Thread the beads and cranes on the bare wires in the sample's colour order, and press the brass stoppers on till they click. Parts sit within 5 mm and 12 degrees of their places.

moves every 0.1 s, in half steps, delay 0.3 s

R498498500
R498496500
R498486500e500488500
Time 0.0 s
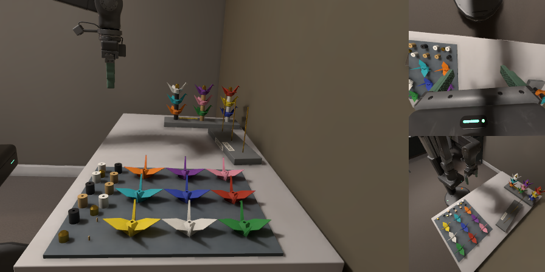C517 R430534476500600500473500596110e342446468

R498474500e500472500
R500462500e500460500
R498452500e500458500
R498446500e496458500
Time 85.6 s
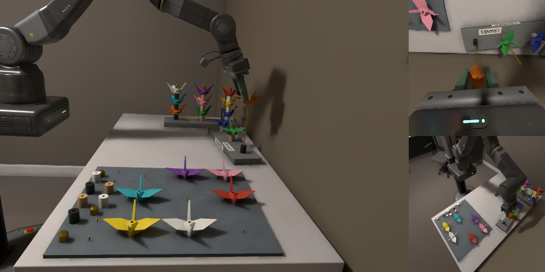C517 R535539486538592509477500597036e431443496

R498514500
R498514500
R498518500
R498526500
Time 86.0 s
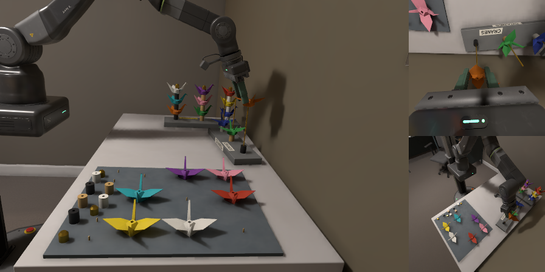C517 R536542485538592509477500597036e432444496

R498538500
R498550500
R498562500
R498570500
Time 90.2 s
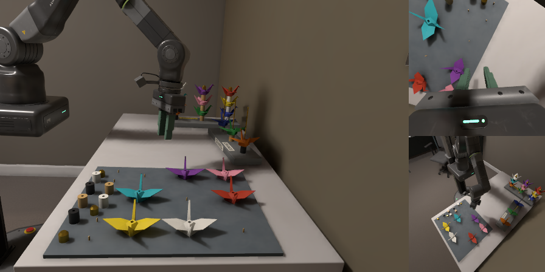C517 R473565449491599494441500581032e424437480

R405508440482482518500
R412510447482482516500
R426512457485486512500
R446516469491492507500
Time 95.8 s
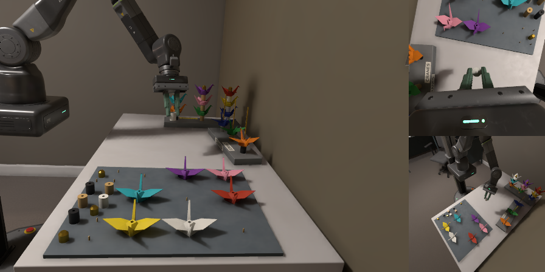C517 R480556484517590461409500459020e417429508

R564472588500450500500
R564472589500450500500
R562472589502452500500
R562472589502452498500
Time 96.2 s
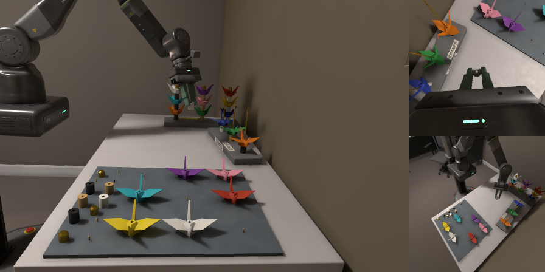C517 R494550503529591470429499429020e415429515

R562472589500452498500
R562472589500452500500
R560472589500452500500
R555476582502458500500
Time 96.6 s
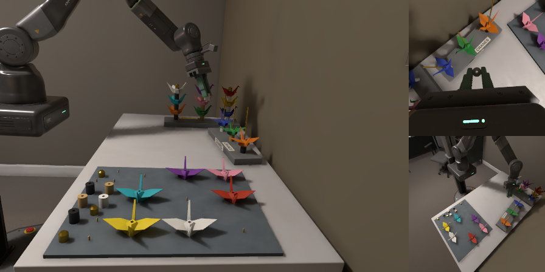C517 R508544522539591482459500409020e416431521

R547482568502468500500
R537490552502480500500
R525496537
R513500523500496500500
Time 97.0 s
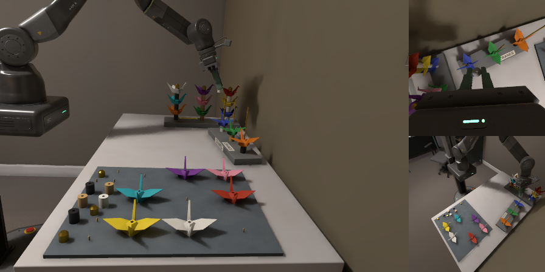C517 R521539541542591496490500400020e419436527

R507502511500498498500
R502504502
hold
hold
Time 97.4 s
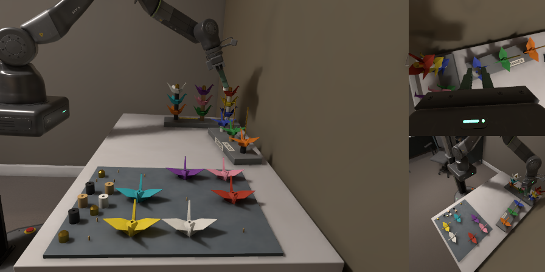C517 R526539548542591499497500400020e423441530

hold
hold
hold
R498498496
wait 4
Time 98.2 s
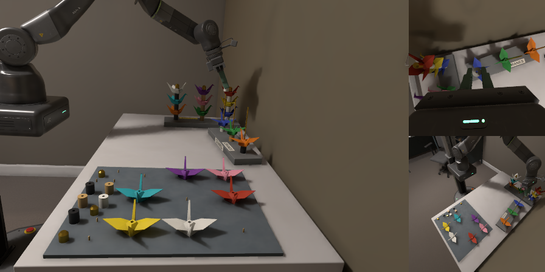C517 R527540548542591499497500400020e423442530

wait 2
R498504496
R498510496
R499512496
R498514496
R498516496
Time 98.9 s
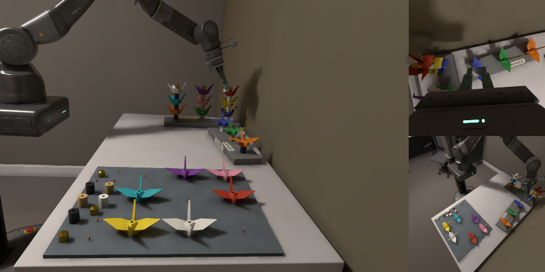C517 R526541548542591499497500400020e423442530

R498520498
R498530500
R498542498
R498556498
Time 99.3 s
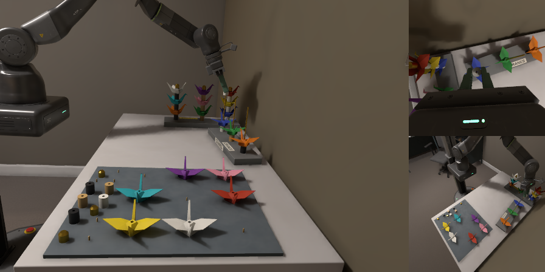C517 R527544547542591499497500400020e424443531

R498566498
R498572498
R498568498
R498552498
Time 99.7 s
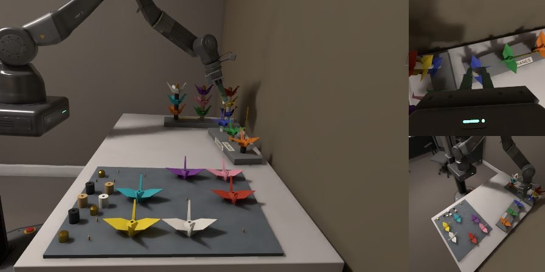C517 R526555547542591499497500400020e427448532

R498534498
R498520498
R498512498
hold
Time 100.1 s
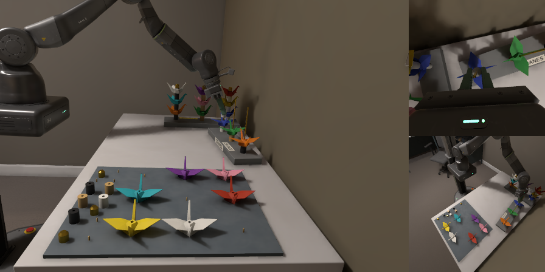C517 R527568548542591499497500400020e432455534

hold
hold
R498498498500500500510
hold
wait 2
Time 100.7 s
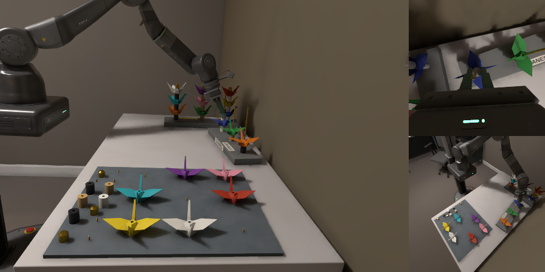C517 R526570547542591499497500400020e433457534

hold
hold
R500492498
R500482498
R498462498
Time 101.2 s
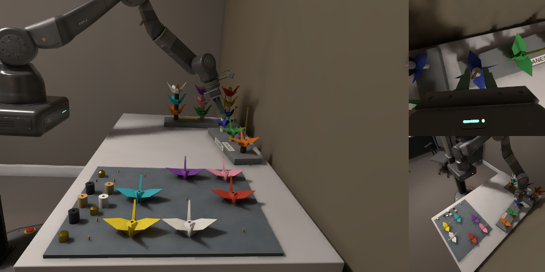C517 R526570547542591499497500400030e433457534

R498438500
R498416500
R498400498
R493404489500502500503
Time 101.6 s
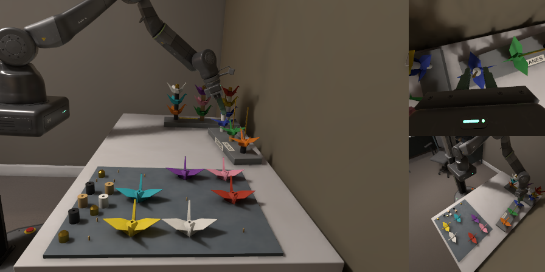C517 R527565547542591499497500400030e432455534

R485418476
R473446451500506500500
R458474425500516500500
R447496406500524500500
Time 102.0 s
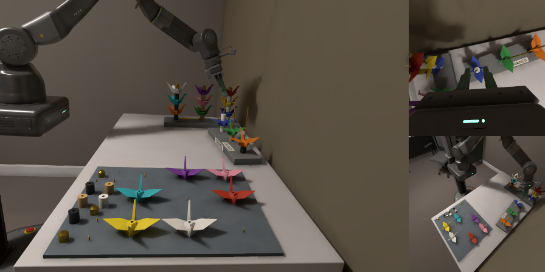C517 R526546546543590498496500400030e425445531

R445510400500528500500
R445518402500530500500
R443520403500532502500
R443520403500532500500
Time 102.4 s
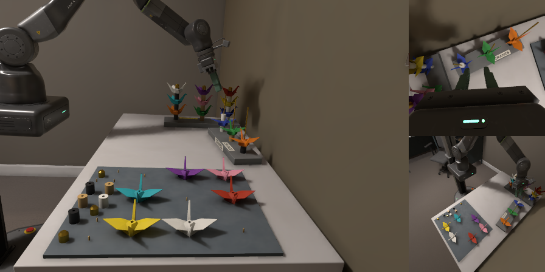C517 R517541530542590493484500401033e419435524

R443520403498532500500
R443520403498530500500
R443520403500530500500
R443520403500532500500
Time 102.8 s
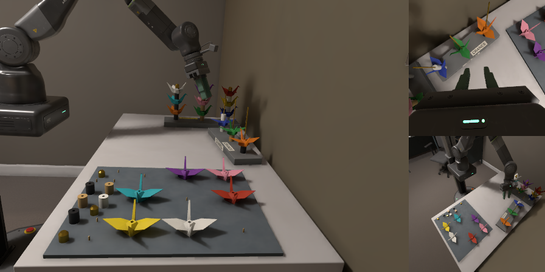C517 R505546509539591484461500408033e416430516

R443520403500532500500
R443520403500532500500
R443520405500532500500
R443520405498532500500
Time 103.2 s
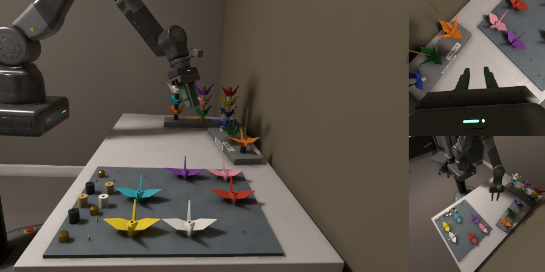C517 R493550488534591475441500419033e415427507

R443520405498530500500
R441520405500530500500
R441518405500532500500
R441518405500532500500
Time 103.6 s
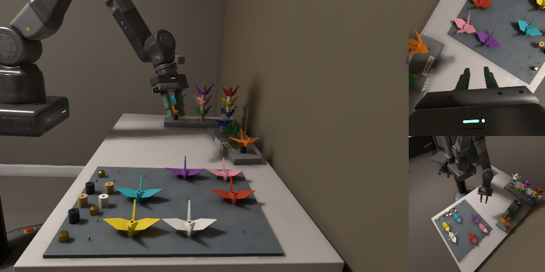C517 R481555467527591468424500435033e415426498

R441520405498530500500
R441520405498530502500
R442520407500532500500
R443520407500532500500
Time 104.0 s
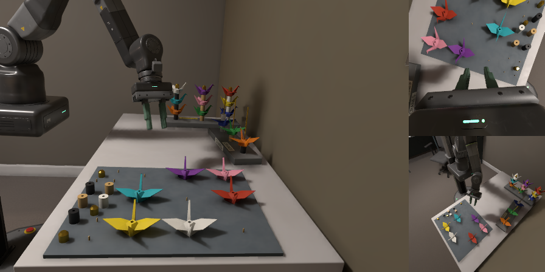C517 R469559446519591463411500455033e415427486

R442522407498532500500
R447522416498526500500
R455524429500520500500
R467524448500512500500
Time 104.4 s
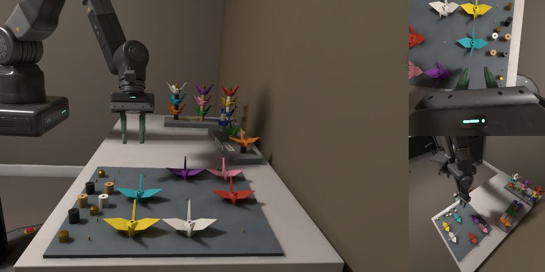C517 R456564426510591459403500477033e415430473

R478522467498506500500
R488518483
R493512495
R496506501
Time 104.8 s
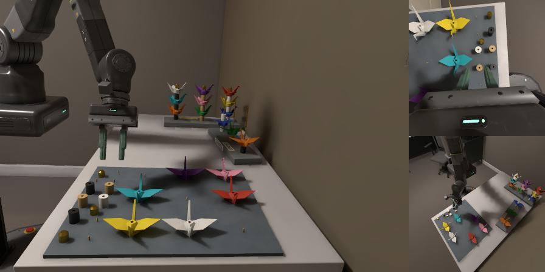C517 R448570411504591458401500490033e415434461

hold
hold
hold
hold
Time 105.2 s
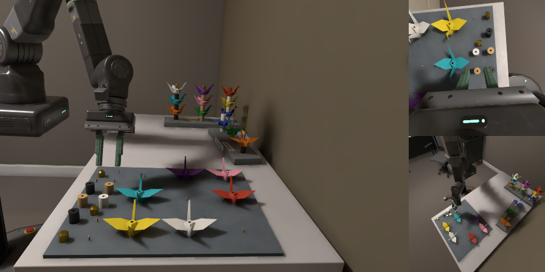C517 R447573410504591458401499490033e415437457

hold
R499498504
hold
R499498504
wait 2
R498506502
R498516500
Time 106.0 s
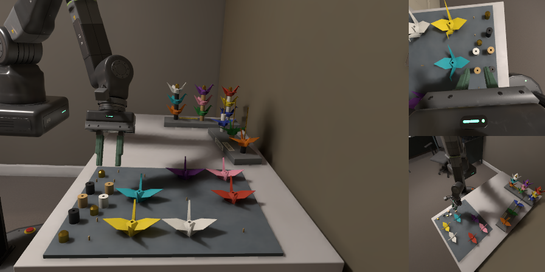C517 R447573410504591458401499490033e416437457

R498532500
R498542500
R498546502
R498540502
R498530502
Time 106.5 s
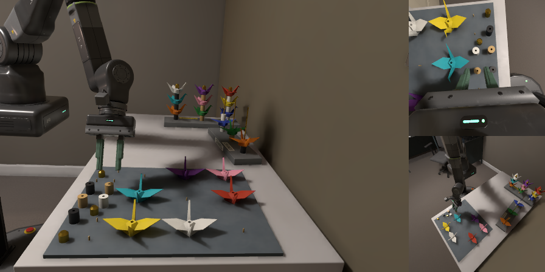C517 R447576410504591458400499490033e417439455

R498522502
R498514502
R498508500
hold
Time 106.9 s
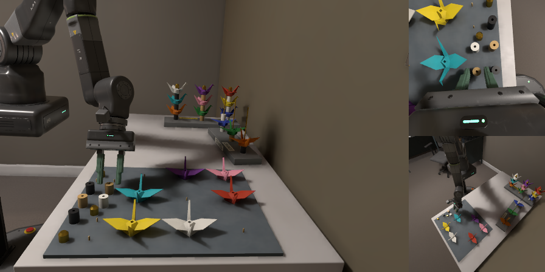C517 R447585410504591458401499490033e421446450

hold
hold
R498498502500500498467
hold
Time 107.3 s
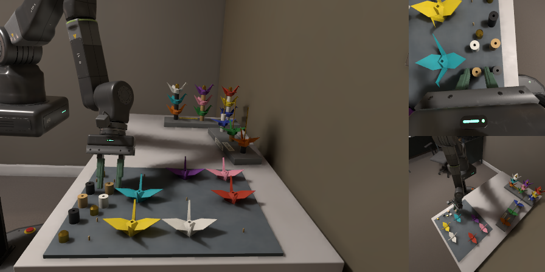C517 R447588410504591458401499490033e422448449

R498498502500500500500
hold
hold
hold
R498492500
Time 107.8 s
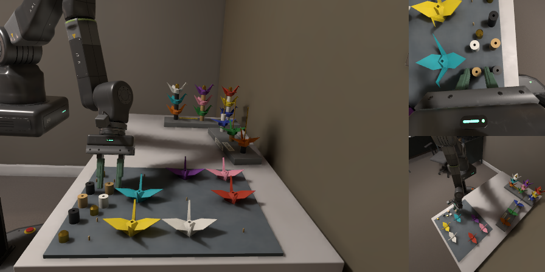C517 R447588410504591458401500490029e421448448

R498484500
R501466506
R508446515
R522436531500494500500
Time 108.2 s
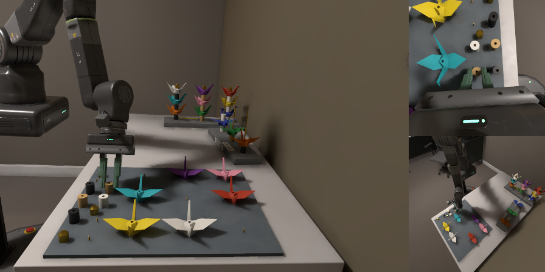C517 R447587410504591458401500490020e421448449

R539438553500482500500
R555446569500474500500
R562456577500470500500
R565466580500466500500
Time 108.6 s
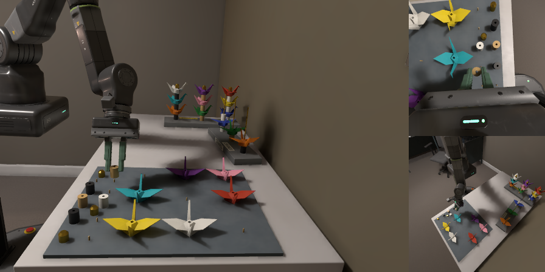C517 R451576415506591458401500486020e419440457

R565468580500466500500
R565470582500466500500
R567468582500466500500
R565468582500466500500
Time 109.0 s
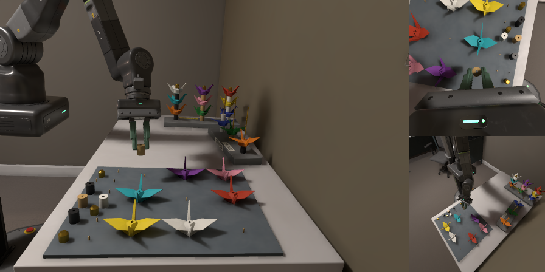C517 R464567431515591461407500464020e419433471

R565468582500466500500
R565470582502466498500
R565470582502466498500
R565468582500466500500
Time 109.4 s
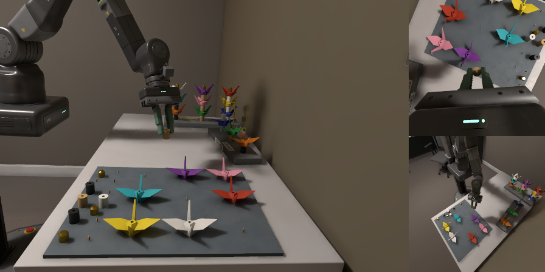C517 R479561449524591465419499441020e419431484

R565468582500466500500
R565470582500466500500
R563470583500466500500
R563468583500466500500
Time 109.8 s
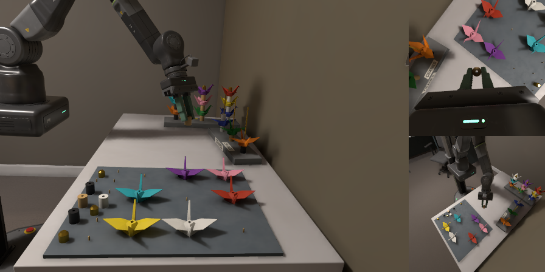C517 R494554467532591473436500423020e419430494

R563468583502466500500
R563470583502466500500
R563470583500464498500
R563470583500464498500
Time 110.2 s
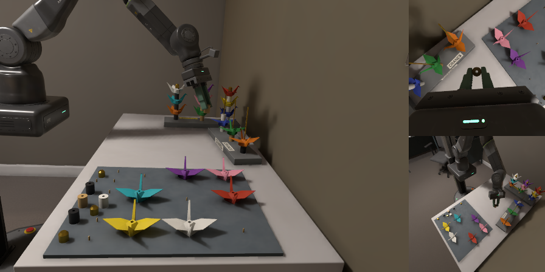C517 R508548484538591482458500409020e419431502

R563468583500466500500
R558474575500472500500
R549480564500478500500
R537488550502486500500
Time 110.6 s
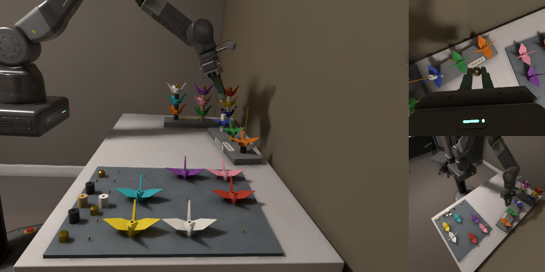C517 R522541503542591493482500402020e422434509

R524494533
R514500518500498498500
R507504509
R501504504
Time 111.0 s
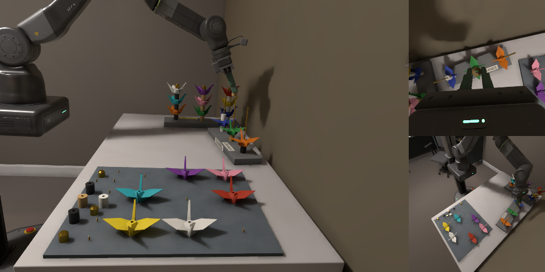C517 R532538515542591499496500400020e426439514

R498502500
hold
hold
hold
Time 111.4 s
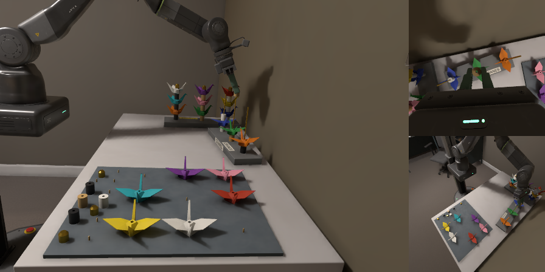C517 R534539518542591499497500400020e428441515

hold
R498498496
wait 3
R498506498
R496512499
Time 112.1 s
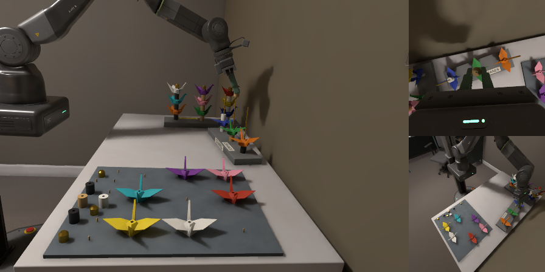C517 R534539517542591499497500400020e428441515

R496516499
R498514500
R498516500
R498518498
R498528498
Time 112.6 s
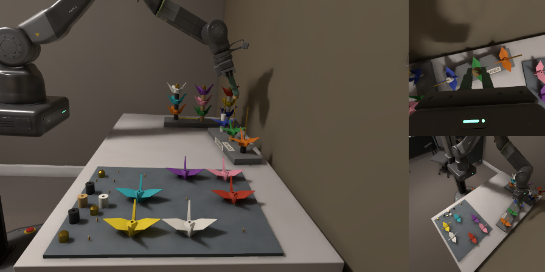C517 R533542517542591498497500400020e428442515

R498540498
R498556500
R498566500
R498572500
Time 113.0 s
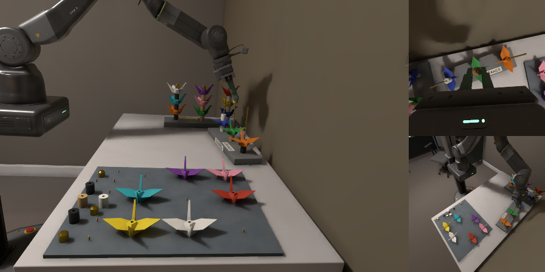C517 R533546517543591499497500400020e430444516

R498570498
R498556498
R498538498
R498520500
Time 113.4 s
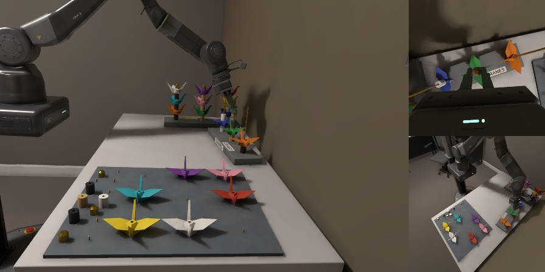C517 R533560517542591498497500400020e435451517

R498512500
hold
hold
hold
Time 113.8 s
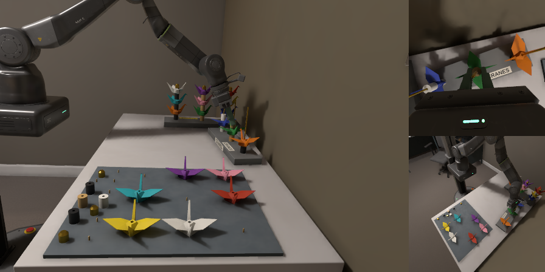C517 R533570517542591498497500400020e438456518

hold
R498498498500500500510
hold
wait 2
R498496500
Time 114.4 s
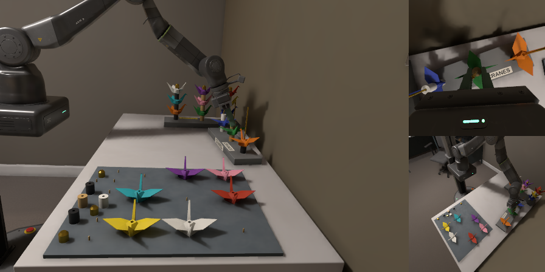C517 R533571517542591498497500400020e438457518

R498488500
R498474500
R498450500
R498428500
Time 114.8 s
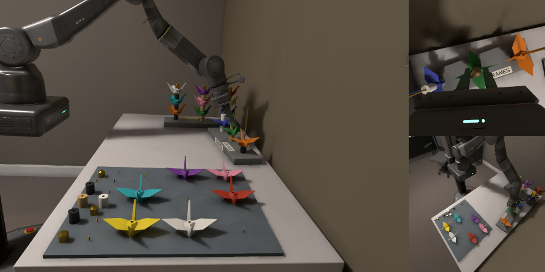C517 R533570517542591498497500400030e438457518

R498408498
R498400496500500500503
R488410485
R474432471500504500500
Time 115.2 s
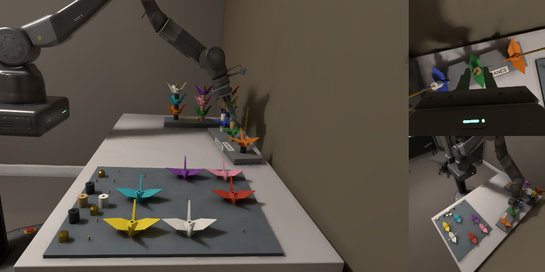C517 R533561517543590499497500400030e435451517

R453462448500512500500
R436488428500522502500
R427506417500530500500
R425516417500532500500
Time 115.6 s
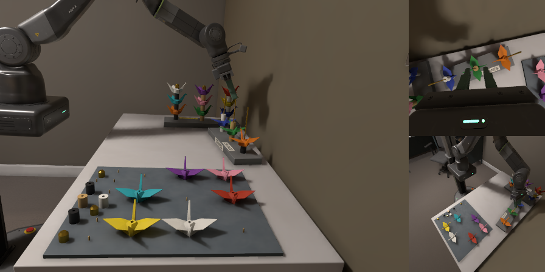C517 R531542514543590498496500400030e427440514

R425522417500534500500
R427522417500534500500
R425522417500534500500
R425522417500534500500
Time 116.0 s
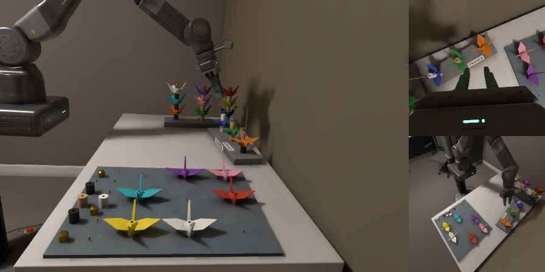C517 R516543498541591490476500403033e420432508

R425522417500534502500
R425522417498534502500
R425522419498534500500
R423522419500534500500
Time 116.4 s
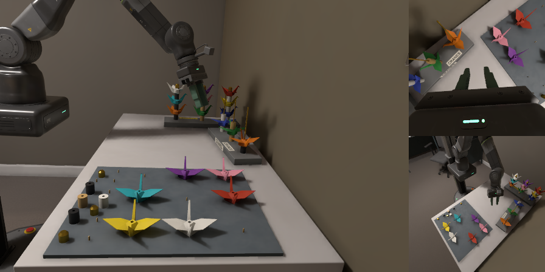C517 R501548480538591480453501412033e416428501

R423522419500534500500
R423522417500534500500
R425522419500534500500
R423522419500534500500
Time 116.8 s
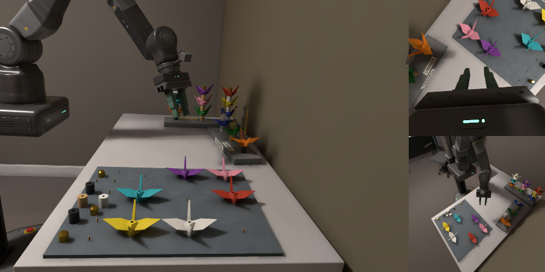C517 R485553462531591472432500427033e414426493

R423522419498534500500
R423522419498534500500
R423522421500534500500
R423522421500534500500
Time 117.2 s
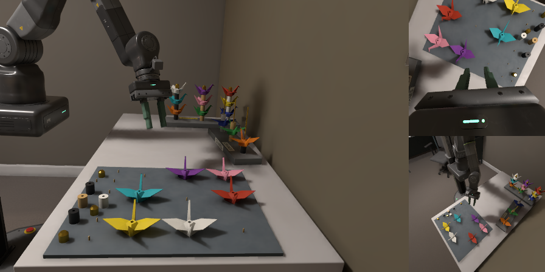C517 R468558444523591465416500446033e413426482

R423522421500534500500
R425524423500532500500
R435526434498526500500
R447528448498518500500
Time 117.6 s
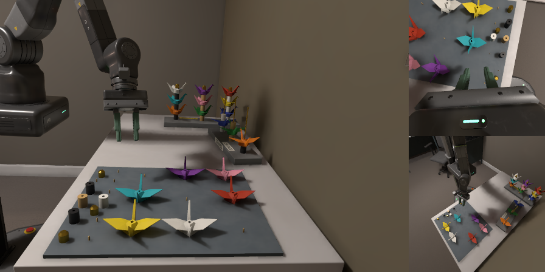C517 R452563427513591460405500469033e411428469

R463524466500510500500
R477520481500504500500
R489516491
R496510499
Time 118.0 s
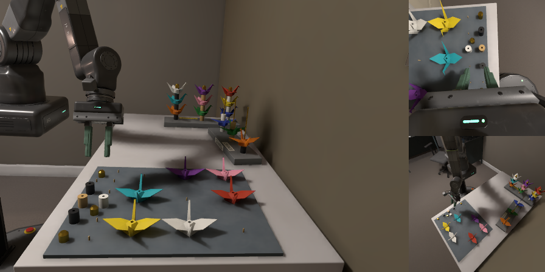C517 R438569412505591458401500488033e409431456

R498504500
hold
hold
hold
